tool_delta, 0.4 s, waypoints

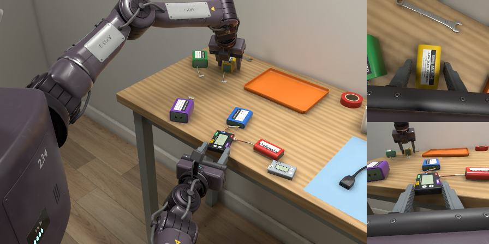R 71 655 769, 41 5 91, 91 0 -41, 49. L 148 646 1219, 17 88 44, 93 0 -36, 56. Camera 668, -1 59 81, 100 2 0

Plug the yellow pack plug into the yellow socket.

R500500500500500500488 L499500501500500500469
